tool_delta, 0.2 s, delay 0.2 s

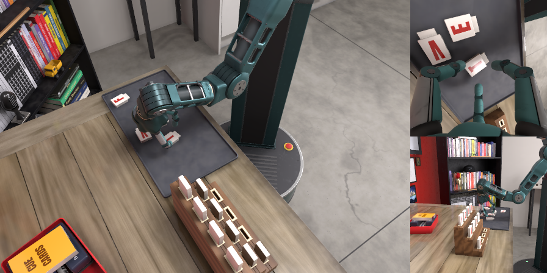R -133 787 622, 26 93 25, 94 -19 -29, 58, tips 0 -37 152, 32 18 153, -32 19 153. Base. Camera 1587, -1 79 61, 100 1 0

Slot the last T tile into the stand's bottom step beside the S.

R496498513501500500501t500500501i500500500m500500500 B500500500
